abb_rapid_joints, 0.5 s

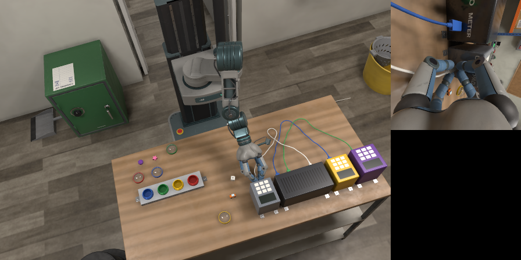R joints -68 86 40 123 -21 -33 21, 637 100 832, 81 6 -59, 46 -69 56, 15, tips 0 -19 157, 15 0 155, 0 16 155, -19 0 156. Torso joints 555. Base. Camera 1169 -155 2186, -53 4 -84, 26 96 -12
MoveAbsJ [-67.9,85.8,39.7,123.3,-21.3,-32.8,20.9], vmax, fine, tool0;
g_MoveTo 15.4;
Set_thumb [0.0,-18.6,157.3];
Set_index [15.0,0.0,155.4];
Set_middle [0.0,15.7,155.3];
Set_ring [-18.8,0.0,156.4];
Set_torso [554.6];
Set_base [0.0,0.0,0.0];

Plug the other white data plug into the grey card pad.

MoveAbsJ [-67.8,85.5,39.7,123.0,-21.1,-32.7,21.1], vmax, fine, tool0;
g_MoveTo 7.7;
Set_thumb [0.0,-13.7,154.7];
Set_index [10.9,0.0,153.3];
Set_middle [0.0,11.5,153.5];
Set_ring [-11.7,1.0,153.5];
